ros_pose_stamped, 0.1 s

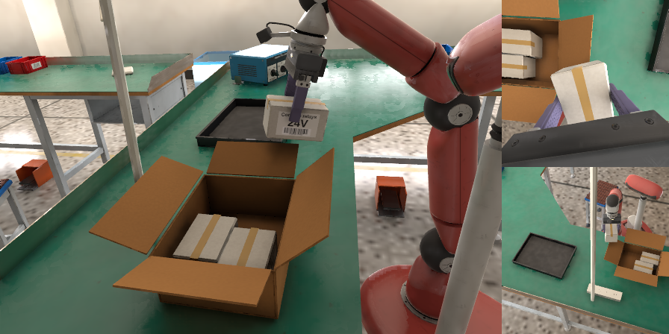R 289 298 217, 11 22 -97, 88 -47 0, 79. Camera -290 742 475, 76 -44 -47, -53 -84 -7
pose: {position: {x: 0.2889, y: 0.2977, z: 0.2170}, orientation: {x: -0.851, y: -0.510, z: -0.106, w: 0.064}}
gripper: {position: 0.0789}

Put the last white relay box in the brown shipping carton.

pose: {position: {x: 0.2667, y: 0.3456, z: 0.2182}, orientation: {x: -0.874, y: -0.467, z: -0.111, w: 0.071}}
gripper: {position: 0.0619}
